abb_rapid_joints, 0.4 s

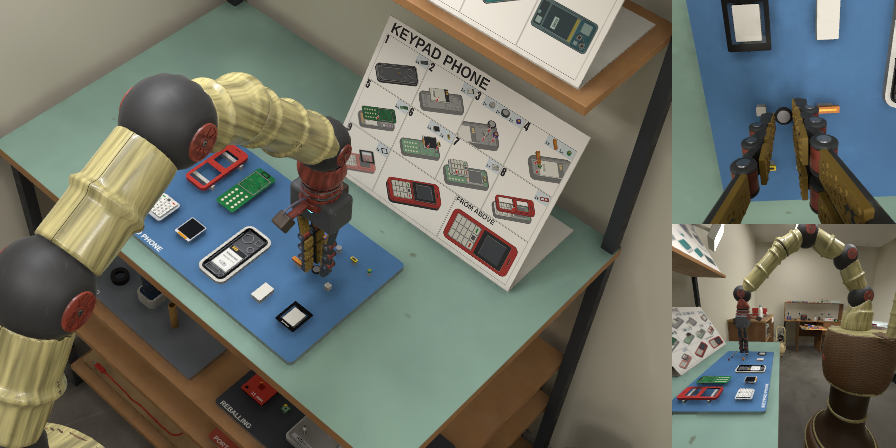R joints -9 33 25 80 0 41 8, 670 103 59, 0 0 -100, -2 100 0, 16. Torso joints 259. Camera -156 -689 1502, 48 44 -76, 70 -71 3
MoveAbsJ [-9.1,33.0,25.3,79.7,0.0,41.4,7.9], vmax, fine, tool0;
g_MoveTo 16.1;
Set_torso [258.7];

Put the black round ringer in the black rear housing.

MoveAbsJ [-16.5,33.5,24.8,78.7,0.0,42.6,15.1], vmax, fine, tool0;
g_MoveTo 13.5;
